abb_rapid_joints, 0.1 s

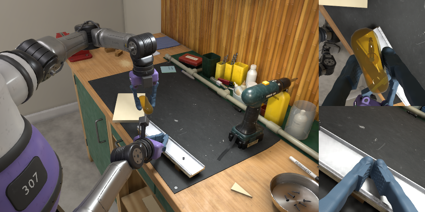R joints 54 -15 -89 71 -153 22 29, 396 347 906, 24 90 -36, 97 -26 1, 0. L joints -32 81 39 131 -92 98 159, 315 416 986, 2 -2 -100, 83 56 1, 29. Torso joints 246. Camera 571 -353 1513, -22 81 -55, 97 26 0
T_ROB_R: MoveAbsJ [54.3,-14.5,-88.7,71.0,-153.4,22.1,29.1], vmax, fine, tool0;
T_ROB_R: g_MoveTo 0.0;
T_ROB_L: MoveAbsJ [-32.4,81.0,38.6,130.7,-91.8,97.7,159.5], vmax, fine, tool0;
T_ROB_L: g_MoveTo 29.4;
Set_torso [246.2];

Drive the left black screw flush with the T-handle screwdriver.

T_ROB_R: MoveAbsJ [54.1,-14.8,-89.6,69.7,-152.5,21.8,29.0], vmax, fine, tool0;
T_ROB_L: MoveAbsJ [-32.7,81.1,37.6,130.1,-92.2,96.9,153.0], vmax, fine, tool0;
T_ROB_L: g_MoveTo 0.0;
Set_torso [244.9];
